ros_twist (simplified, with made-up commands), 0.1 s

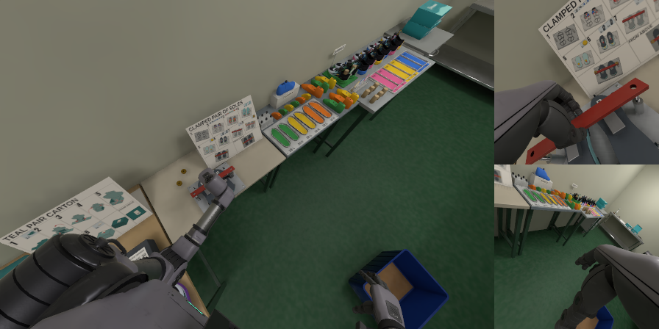R 296 -373 251, 0 0 -100, 100 0 0, 96, tips 15 -12 123, 26 105 124, 5 106 125, -16 106 122, -40 102 103. L 383 354 116, 1 0 -100, -34 -94 0, 21, tips 14 -28 124, 22 -64 125, 5 -64 125, -12 -43 55, -28 -40 51. Base. Head 32 64. Camera 213 33 949, 37 23 -90, 53 -85 0

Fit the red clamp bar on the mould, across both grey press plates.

right_twist: {linear: {x: 0.000, y: 0.000, z: 0.000}, angular: {x: 0.00, y: 0.00, z: 0.00}}
right_gripper: {position: 0.096}
right_thumb: {thumb_x: 0.000, thumb_y: 0.000, thumb_z: 0.000}
right_index: {index_x: 0.000, index_y: 0.000, index_z: 0.000}
right_middle: {middle_x: 0.000, middle_y: 0.000, middle_z: 0.000}
right_ring: {ring_x: 0.000, ring_y: 0.000, ring_z: 0.000}
right_little: {little_x: 0.000, little_y: 0.000, little_z: 0.000}
left_twist: {linear: {x: -0.009, y: -0.012, z: -0.012}, angular: {x: -0.04, y: -0.03, z: 0.05}}
left_gripper: {position: 0.006}
left_thumb: {thumb_x: 0.000, thumb_y: 0.000, thumb_z: 0.000}
left_index: {index_x: 0.000, index_y: 0.000, index_z: 0.000}
left_middle: {middle_x: 0.000, middle_y: 0.000, middle_z: 0.000}
left_ring: {ring_x: 0.000, ring_y: 0.000, ring_z: 0.000}
left_little: {little_x: 0.000, little_y: 0.000, little_z: 0.000}
cmd_vel: {linear: {x: 0.000, y: 0.000}, angular: {z: 0.00}}
head: {pan: 0.00, tilt: 0.00}
